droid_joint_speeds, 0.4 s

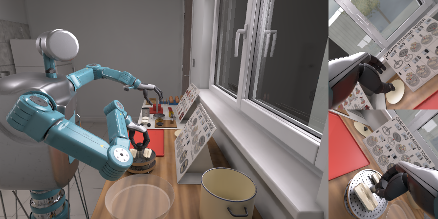R joints 63 15 -69 123 20 -114 72, 441 -25 122, 2 -6 -100, 100 6 2, 18, tips 15 30 124, 20 63 125, 4 62 125. L joints 125 67 -114 122 -136 40 -116, 577 242 272, 41 -13 -90, -86 26 -43, 44, tips 15 -17 124, 21 -76 125, 4 -76 125. Torso joints 242. Base. Camera 341 -912 573, 23 93 -29, 97 -24 1

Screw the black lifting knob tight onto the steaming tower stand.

[1.13, -0.28, -0.99, -0.50, 1.31, -0.07, 2.16, 0.97, 0.000, 0.000, 0.000, 0.000, 0.000, 0.000, 0.000, 0.000, 0.000, 0.01, 0.00, 0.00, 0.00, 0.01, 0.00, -0.01, 0.54, 0.000, 0.000, 0.000, 0.000, 0.000, 0.000, 0.000, 0.000, 0.000, -0.002, 0.000, 0.000, 0.000]
